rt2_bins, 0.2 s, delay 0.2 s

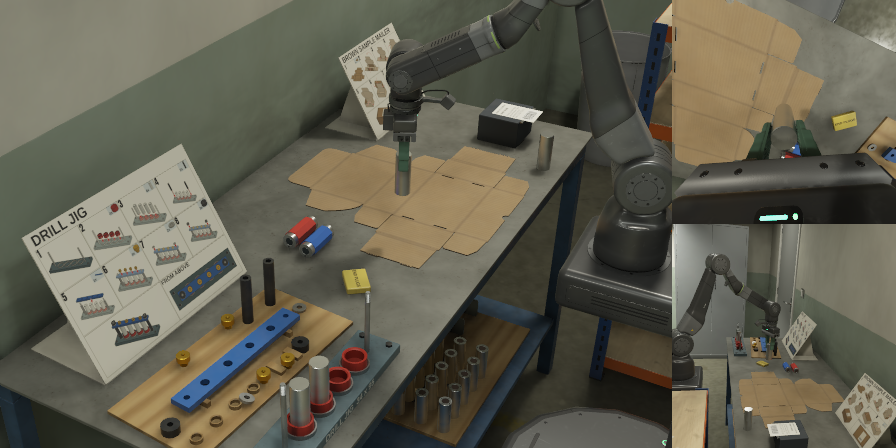R 538 76 198, 0 -1 -100, -41 91 -1, 33. Base. Camera -193 1710 1147, 41 -75 -53, -88 -48 0

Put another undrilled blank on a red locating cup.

0 116 172 135 128 128 135 208 128 128 128
